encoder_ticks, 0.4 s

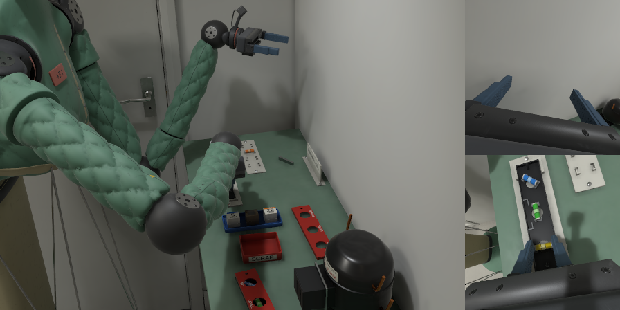R joints 68 35 -99 118 -107 52 -18, 552 58 30, -10 48 -87, 98 19 -1, 33. L joints 18 -7 19 134 31 -76 155, 728 296 375, 96 -28 -11, -28 -96 3, 110. Torso joints 808. Camera 679 -1462 986, -6 87 -49, 100 4 -5
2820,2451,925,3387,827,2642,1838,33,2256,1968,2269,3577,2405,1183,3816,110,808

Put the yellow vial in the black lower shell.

2820,2452,926,3387,826,2641,1838,48,2256,1968,2269,3577,2405,1183,3816,110,808
